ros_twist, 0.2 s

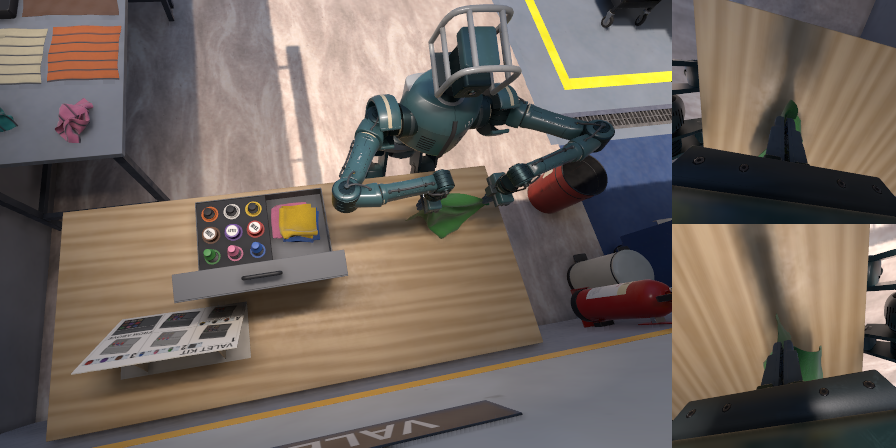R 316 -96 166, 0 0 -100, -100 3 0, 2. L 332 163 166, 0 0 -100, 100 -3 0, 2. Base. Camera 678 -597 1287, -29 16 -94, 20 98 10

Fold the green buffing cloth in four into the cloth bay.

right_twist: {linear: {x: 0.024, y: -0.006, z: -0.122}, angular: {x: 0.00, y: 0.00, z: 0.00}}
right_gripper: {position: 0.003}
left_twist: {linear: {x: 0.027, y: 0.002, z: -0.121}, angular: {x: 0.00, y: 0.00, z: 0.00}}
left_gripper: {position: 0.003}
cmd_vel: {linear: {x: 0.000, y: 0.000}, angular: {z: 0.00}}
